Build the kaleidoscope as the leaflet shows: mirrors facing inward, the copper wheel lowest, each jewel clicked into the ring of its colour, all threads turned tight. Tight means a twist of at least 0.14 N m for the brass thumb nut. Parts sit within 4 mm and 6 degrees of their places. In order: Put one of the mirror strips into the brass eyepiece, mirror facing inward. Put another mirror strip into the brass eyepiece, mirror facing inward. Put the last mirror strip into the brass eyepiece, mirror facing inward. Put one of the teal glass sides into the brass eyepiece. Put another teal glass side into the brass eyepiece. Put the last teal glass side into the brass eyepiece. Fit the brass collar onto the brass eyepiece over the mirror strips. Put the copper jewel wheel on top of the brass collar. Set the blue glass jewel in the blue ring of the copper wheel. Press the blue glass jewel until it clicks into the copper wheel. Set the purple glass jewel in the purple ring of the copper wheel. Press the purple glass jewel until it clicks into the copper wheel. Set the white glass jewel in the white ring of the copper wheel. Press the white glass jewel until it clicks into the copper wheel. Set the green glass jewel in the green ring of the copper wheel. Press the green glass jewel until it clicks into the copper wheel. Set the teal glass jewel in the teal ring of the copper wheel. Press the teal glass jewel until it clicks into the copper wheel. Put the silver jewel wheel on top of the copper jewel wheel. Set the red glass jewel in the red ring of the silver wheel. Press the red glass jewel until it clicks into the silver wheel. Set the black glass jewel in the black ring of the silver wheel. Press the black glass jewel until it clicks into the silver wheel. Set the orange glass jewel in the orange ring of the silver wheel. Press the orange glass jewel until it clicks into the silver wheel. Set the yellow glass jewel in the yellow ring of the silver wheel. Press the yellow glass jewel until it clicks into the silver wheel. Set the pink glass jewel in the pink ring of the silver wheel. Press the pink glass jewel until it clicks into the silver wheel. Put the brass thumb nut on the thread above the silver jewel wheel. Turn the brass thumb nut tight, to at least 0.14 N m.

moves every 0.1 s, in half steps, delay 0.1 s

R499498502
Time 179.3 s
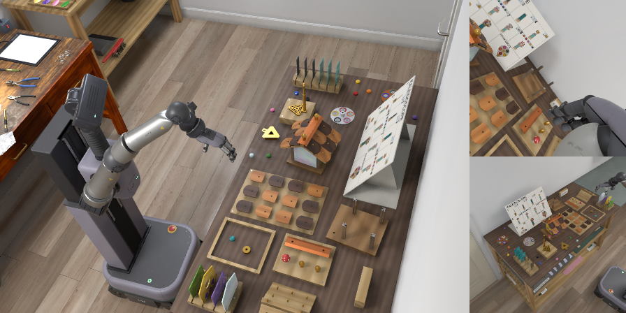C550 R450791499500600500596500471081t513490603i518589604m503590605r489590602e366789500

hold
Ri501500500r500491501
R499500502m501500500r500464495
Ri502500500m502500500r502446473
Rr502457456
Rr502480460
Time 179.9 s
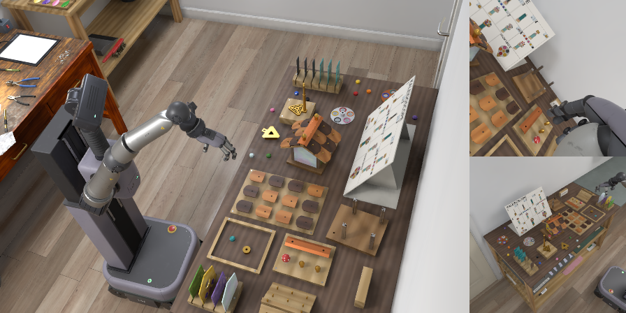C550 R450791499500600500596500471081t513490603i519589604m504590605r489553596e366789500

hold
hold
Rr500500498
R499496502
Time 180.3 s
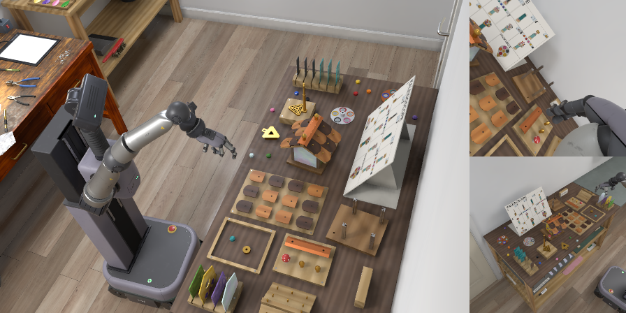C550 R450791499500600500596500471081t513489603i520589604m505590605r491533556e366789500

R499488502e500490500
R499476502e498476499
R499462502e496460498
R499450502e500452500
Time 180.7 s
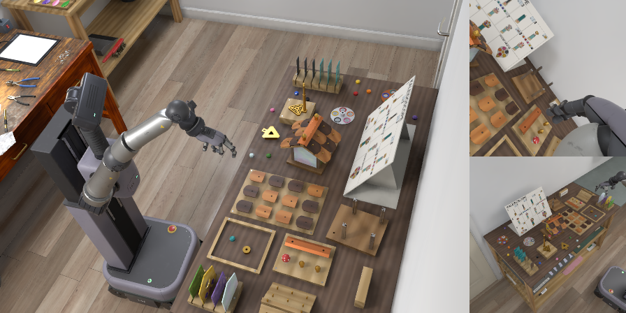C550 R450788499500600500596500471081t513489603i520589604m505590605r491534556e366788501

R499440502e510454502
R499434502e520460504
R499436502e515458505
R499442502e505452502
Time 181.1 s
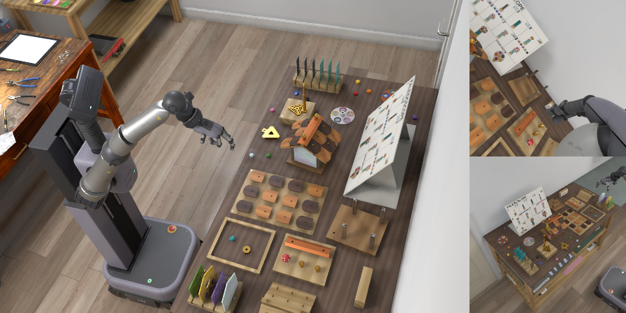C550 R450777499500600500596500471081t513489603i520589604m505590605r491534556e368779501

R499446502e502448501
R499446502e502448501
R499444502e504450502
R499446502e498446499
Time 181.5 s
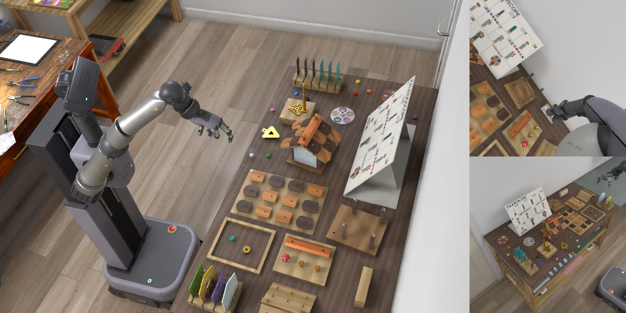C550 R450769499500600500596500471081t513489603i520589604m505590605r491534556e368772501

R499446502e500448500
R499448502e496446498
R499446502e500448500
R499446502e498446499
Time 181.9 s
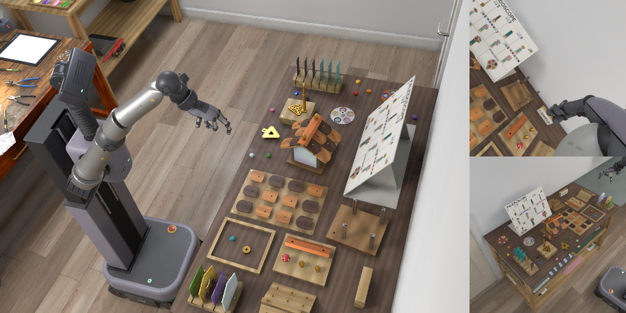C550 R450759499500600500596500471081t513489603i520589604m505590605r491534556e368761501

R499446502e498446499
R499444502e502448501
R499444502e500446500
R499444502e500446500
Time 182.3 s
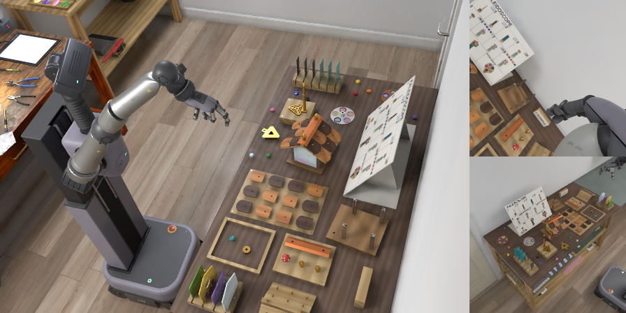C550 R450751499500600500596500471081t513489603i520589604m505590605r491534556e368754501

R499446502e496442500
R499446502e494442499
R499452502e486434498
R499462502e480436496
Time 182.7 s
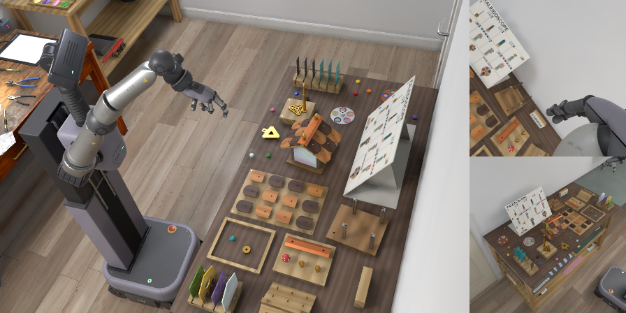C550 R450741499500600500596500471081t513489603i520589604m505590605r491534556e368742501

R497474501e485454495
R497486501e493478497
hold
hold
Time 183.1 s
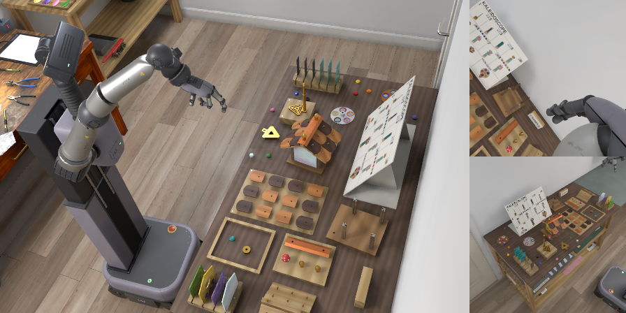C550 R450738499500600500596500471081t513489603i520589604m505590605r491534556e366736500

hold
B501502501
B503506502
B507511504
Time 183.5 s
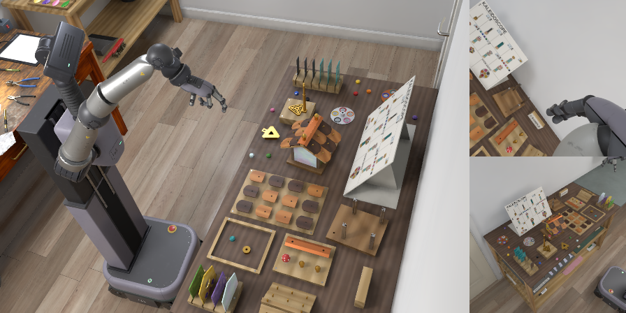C550 R450738499500600500596500471081t513489603i520589604m505590605r491534556e366736501

B510516506
B513522509
B516527510
B519532512
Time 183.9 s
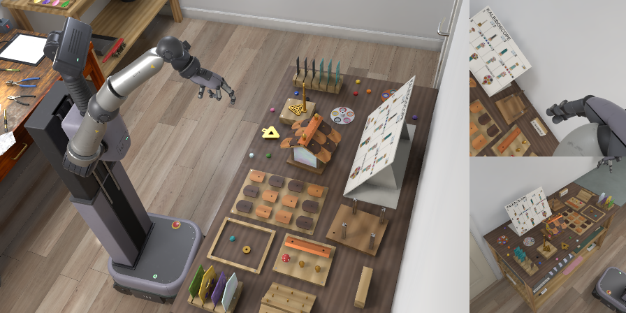C550 R459738510500600500596500473081t513489603i520589604m505590605r491534556e375736509

B521536514
B524541516
B526545517
B528549519
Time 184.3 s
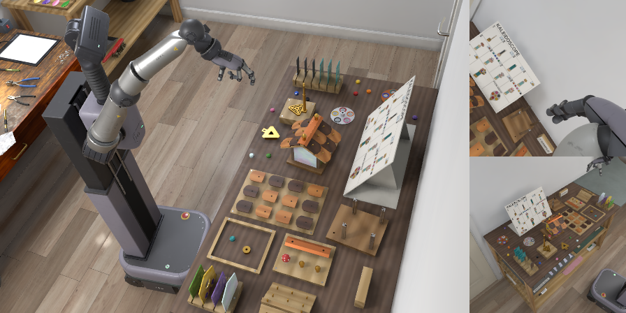C550 R472738526500600500597500477081t513489603i520589604m505590605r491534556e386736520

B530552520
B532555521
B534558522
B535561523
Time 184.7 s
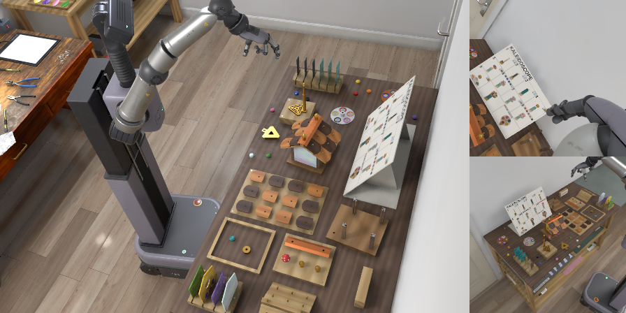C550 R495738557500600500599500484081t513489603i520589604m505590605r491534556e411736548

B536563524
B537564525
B537564525
B537565525
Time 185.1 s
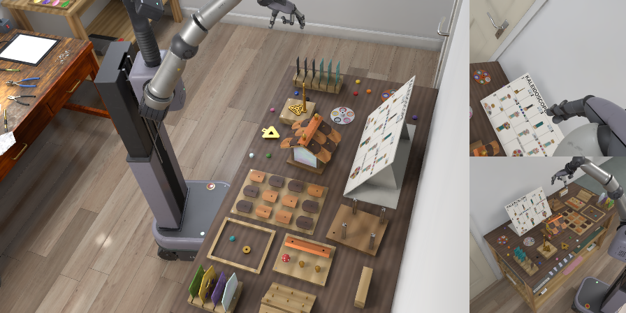C550 R516738592500600500600500491081t513489603i520589604m505590605r491534556e433736576

B538566525
B538566525
B537564525
B536563525
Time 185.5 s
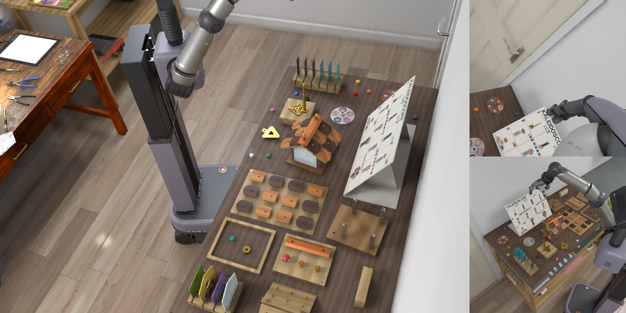C550 R533738624500600500600500497081t513489603i520589604m505590605r491534556e449736599

B535562524
B534560523
B533557521
B532554520
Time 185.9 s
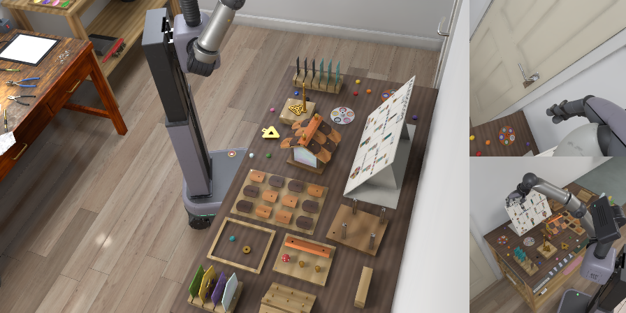C550 R550738664500600500600500505081t513489603i520589604m505590605r491534556e470736636

B530550519
B527547519
B525543517
B523539515
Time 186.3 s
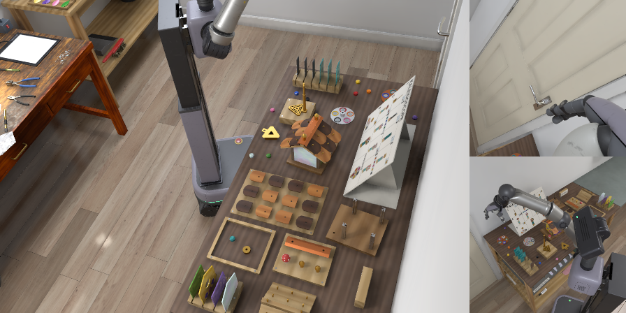C550 R561738692500600500599500511081t513489603i520589604m505590605r491534556e482736660

B520534513
B517529511
B514524509
B512519508
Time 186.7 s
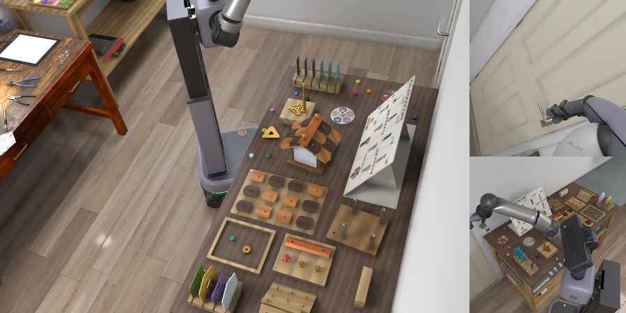C550 R566738711500600500599500514081t513489603i520589604m505590605r491534556e489736676

B509514506
B505509504
hold
hold
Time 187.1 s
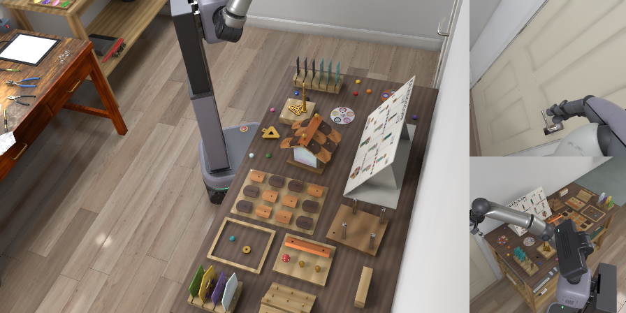C550 R568738717500600500599500515081t513489603i520589604m505590605r491534556e491736681

hold
hold
hold
hold
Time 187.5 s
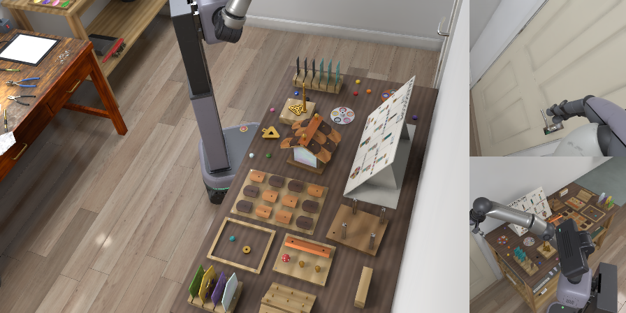C550 R568738716500600500599500515081t513489603i520589604m505590605r491534556e491736681

hold
hold
R493508495502496501500t500504501i500494501m500496500
R488522488504490502500t500512501i500485501m500488500
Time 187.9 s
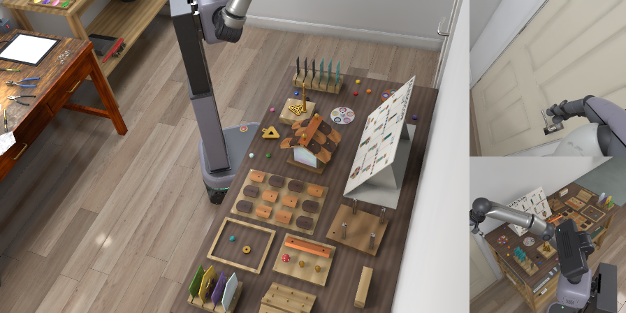C550 R568738716500600500599500515081t513489603i520589604m505590605r491534556e491736681

R477538477508480501500t500511501m500488500
R466552468510470502500t500513500i500489500m500488500
R458572457515456505500t500511500i500489500m500488500
R450590450520442509500t500512500i500488500m500488500
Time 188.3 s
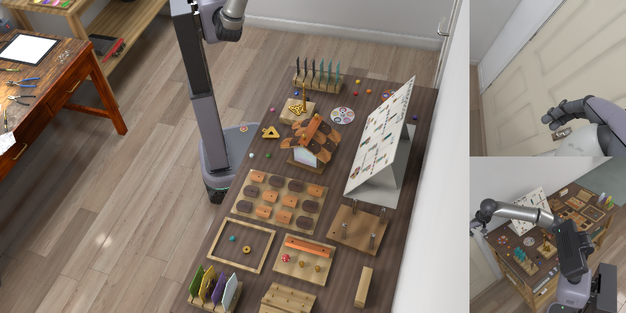C550 R563746711498600505595500531054t513506605i520571606m505573605r491534556e482729665

R445604445525430513500t500513500i500488500m500488500
R443608445525420518500t500511500i500488500m500488500
R445606445523416521500t500510500i500494500m500488500
R450602450523414523500t500510500i500494500m500495500
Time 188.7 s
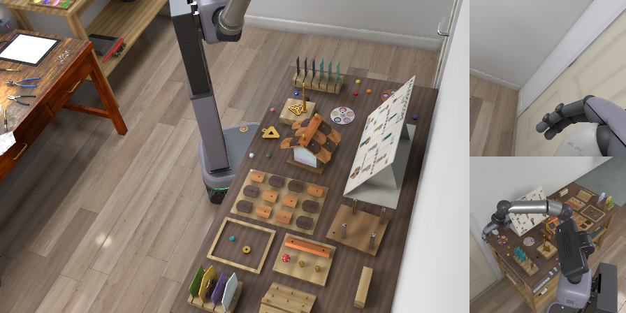C550 R554764702484597516573500569026t513519605i520556606m505558606r491534556e483735639

R453598453519414526500t500504500i500496500m500495500
R456596457516414529500t500504500m500497500
R457594459511416531500t500503499i500497499m500496499r500500499
R459594460508416532500t500502500i500499500m500499500
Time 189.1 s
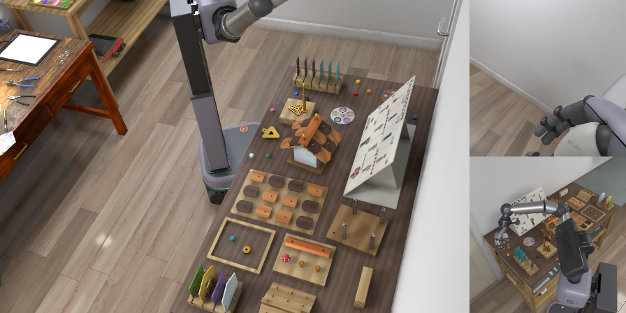C550 R545781694462592512530500595015t513525605i520552605m505553605r491534556e494748628

R458594462503414532500
R457596464501414533500i500501500
R459598464494414533500
R458600466491416531500
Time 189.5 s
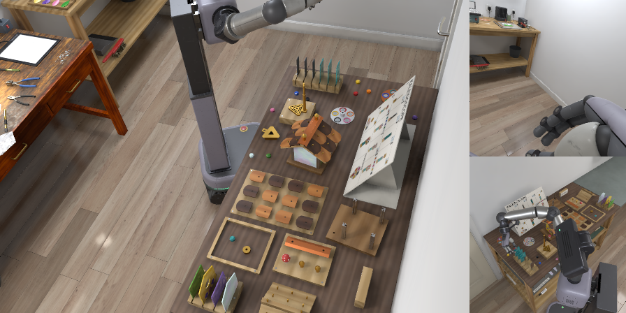C550 R538797686444582489480500598014t513526605i520552605m505553606r491534555e505757632

R455604467487416529500
R453610468483416528500
R453616468480416526500
R455622469479418523500e544554554
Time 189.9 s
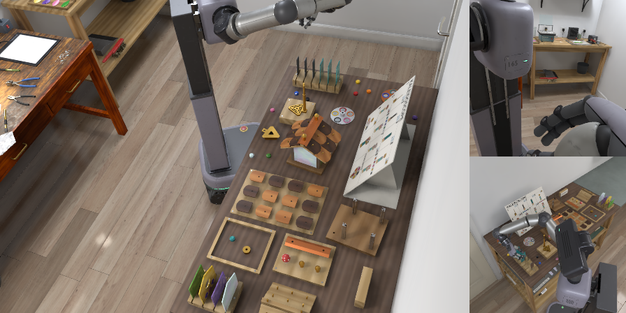C550 R530815679446570454436501577015t513526605i520553605m505553606r491534555e514765641

R459620473479426519500e539548561
R468614479481438513500e532538566
R475598487485452509500e524526570
R484578493489464506500e518520564
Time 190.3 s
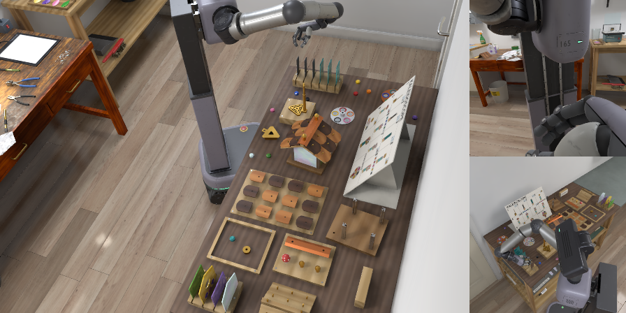C550 R525835674463558428411500546015t513526605i520553605m505553606r491534555e520772652

R490550498493478501500e509510543
hold
hold
R497500501500500500500
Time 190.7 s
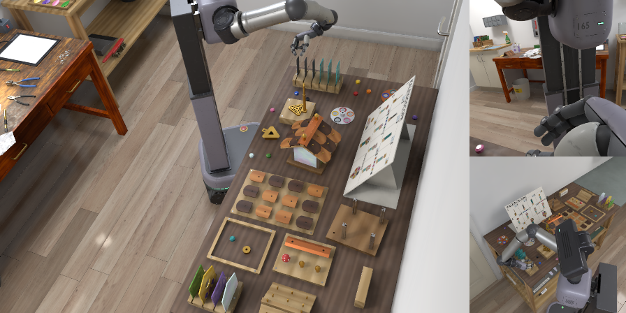C550 R524841673469556423407500537015t513526605i520553605m505553606r491534555e522774657

hold
hold
R497516503
R497534503
R497542501
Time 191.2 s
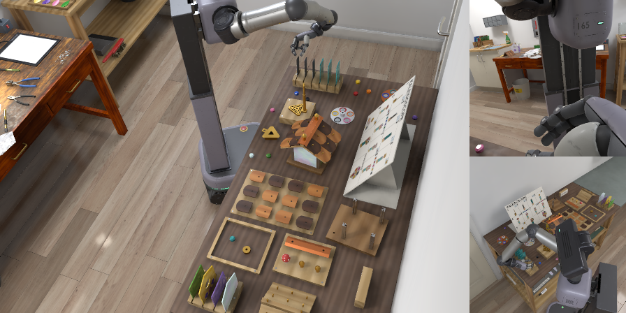C550 R524843673469556423407500537015t513526605i520553605m505553606r491534555e522775658

R499536502
R499522502
hold
hold
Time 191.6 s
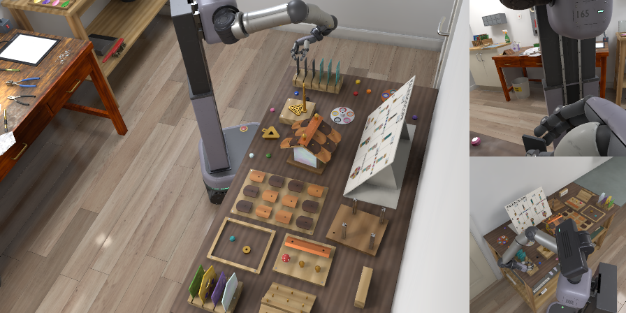C550 R524849673469556423407500537015t513526605i520553605m505553606r491534555e523779659

hold
hold
hold
R497498503
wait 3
Rt500505500i500496500m500495500
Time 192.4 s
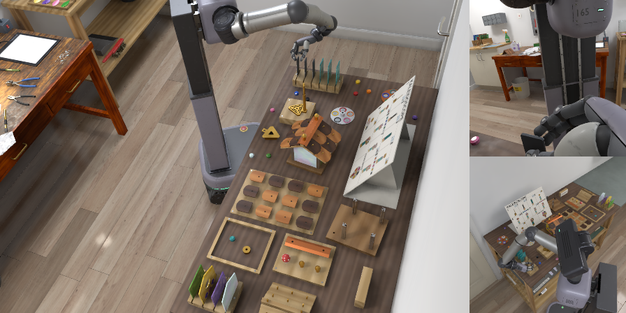C550 R524849674469556423407500537015t513526605i520553605m505553606r491534555e523778659

Rt500506500
Rt500506500i500495500m500494500
Rt500506500i500495500m500494500
Rt500506500i500495500m500494500
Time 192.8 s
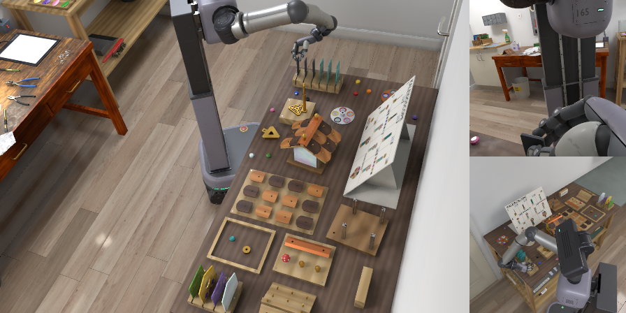C550 R524849674469556423407500537003t513532605i520548605m505547606r491534555e523778659

Ri500495500
Rt500504498i500499499m500498498
Rt500509496i499498498m500496497r500500499
Rt501513494i498496497m499494496r500500497
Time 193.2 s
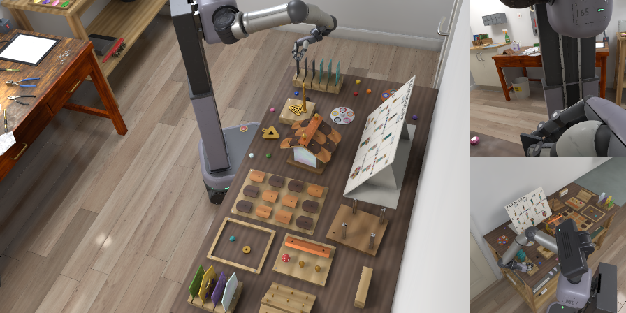C550 R524849674469556423407500537000t513533605i520546605m506545606r491534555e523778659

Rt501513495
R497494501
R497474501r500500498
R498452499r500500498
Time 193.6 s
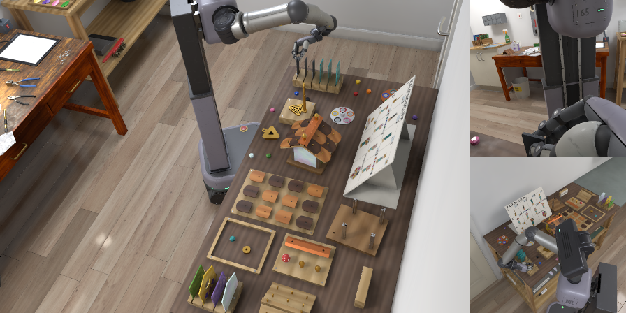C550 R524848674469556423407500537000t512534604i519546605m505545605r491534552e523778659

R500428485
R500420465r500500498e476436474
R502438435e473434473
R503462414r500501498e474446474
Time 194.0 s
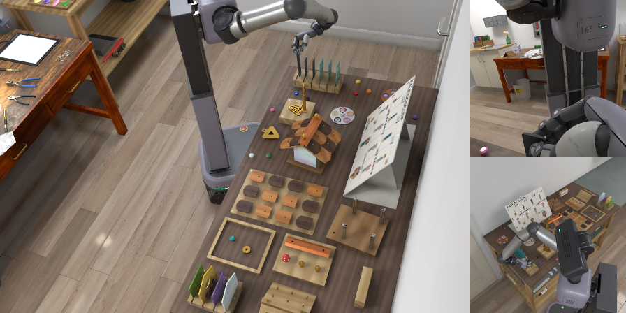C550 R524836668469556423407500537000t512534604i519546605m505545605r491534550e519768655

R504486412499498502500e481468470
R505496424e486480477
R501500452r500501499
R501498478
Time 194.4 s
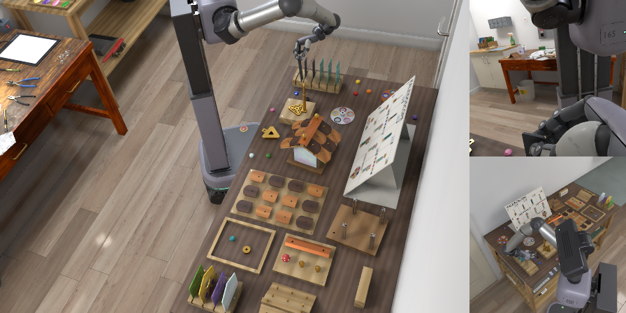C550 R525835656469556423407500537000t512534604i519546605m505545605r491535548e517764651

hold
hold
B499499500
B495491499
B489479498
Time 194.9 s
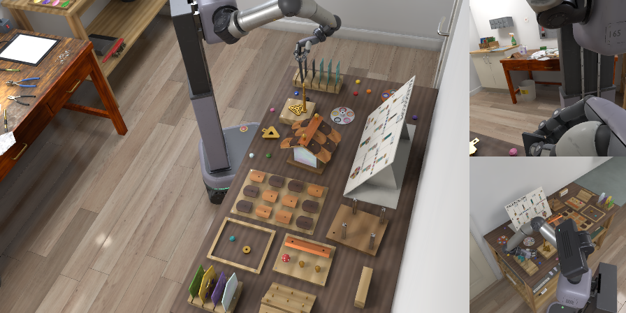C550 R525834654470556423407500536000t512534604i519546605m505545605r491535548e516763649

B483468496
B482466496
B486474497
hold
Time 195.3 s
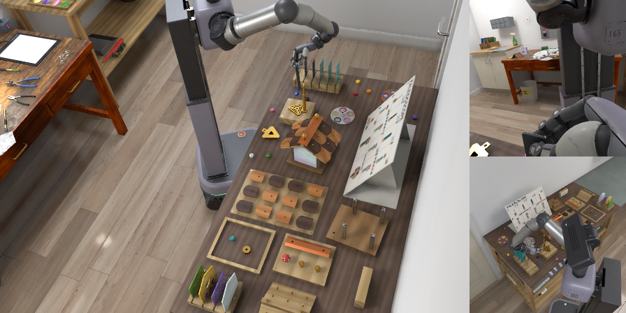C550 R519834638469556423407500537000t512534604i519546605m505545605r491535548e511763635

hold
hold
hold
hold
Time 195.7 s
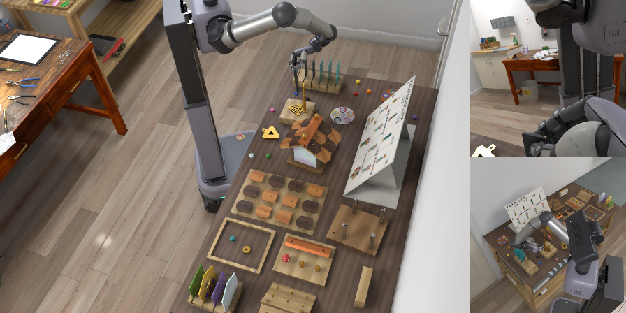C550 R520834640469555423407500537000t512534604i519546605m505545605r491535548e511763635

hold
hold
hold
hold
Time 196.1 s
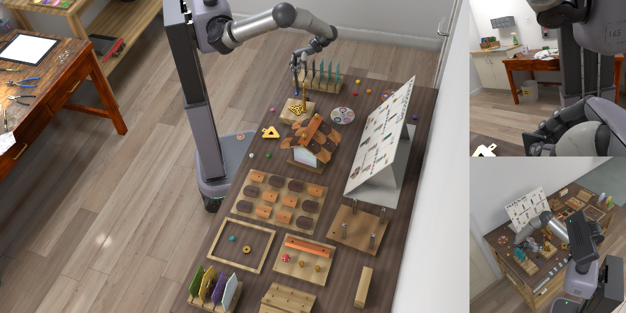C550 R519835638469556423407500537000t512534604i519546605m505545605r491535548e510763635

hold
R497500497
R500502474501500503500e497494501
R502504446502500505500e497496492
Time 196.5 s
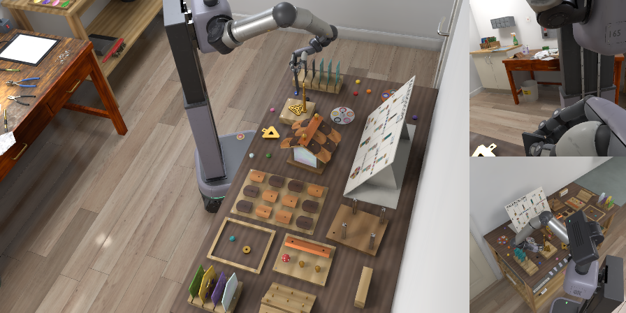C550 R519835638469556423407500537000t512534604i519546605m505545605r491535548e510763634

R506508422503500508500e496500485
R505510413504500511500e498504484
R505512419502500510500e500510485
R502512435501500507500e502512486
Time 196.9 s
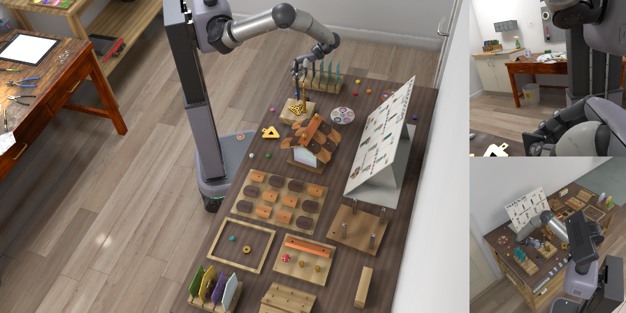C550 R520836625466556424407494537000t512534604i519546605m505545605r491535548e510764632

R502508461
hold
hold
hold
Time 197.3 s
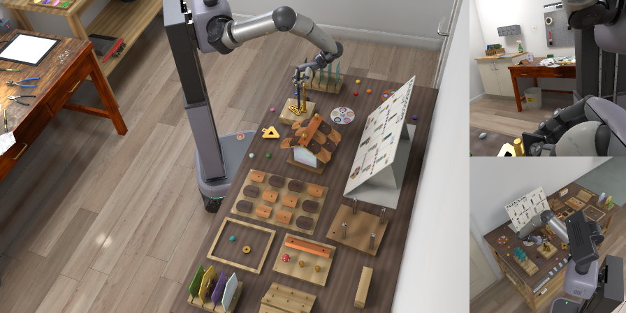C550 R521838618464555425408492538000t512534604i519546605m505545605r491535548e510765631

Rt501511496i500495499r500499500
hold
hold
Rr500499500
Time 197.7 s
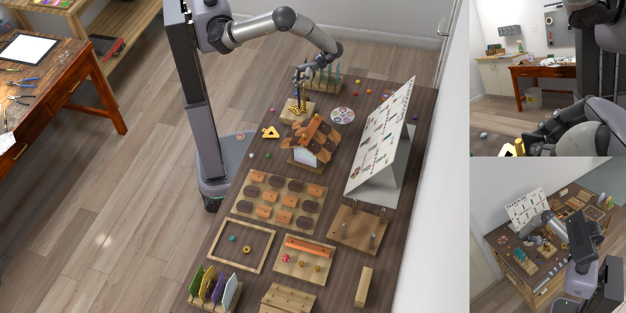C550 R521838618465555424408492537000t512534604i520546605m505545605r491534548e510765631

hold
Rr500499501
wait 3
R497500501
R497502501499502502500
R499504502497502501500
R500504500497504501500
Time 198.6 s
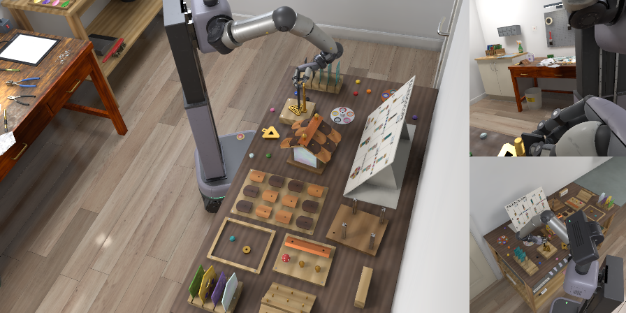C550 R521838618464555424408491538000t512534604i520546605m505545605r491533549e510765631

R500504500
R499504502498502499500
R499504502
R499504502
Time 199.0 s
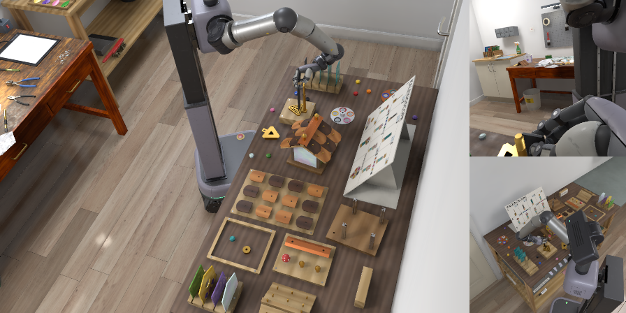C550 R521839618463554424408492539000t512534604i520546605m505545605r491533549e511766631

R497504501
R497504501
R497506501
R499498502
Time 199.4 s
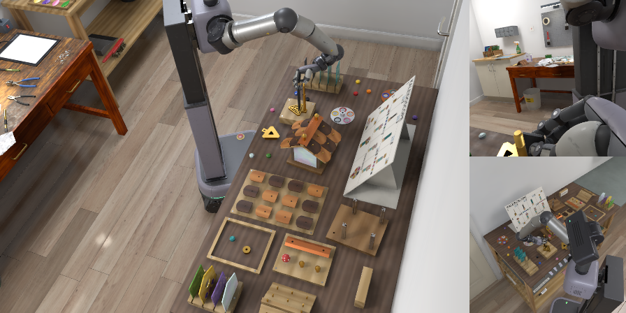C550 R521840618463554424408492539000t513534604i520546605m505545605r491533549e511767631

hold
hold
hold
hold
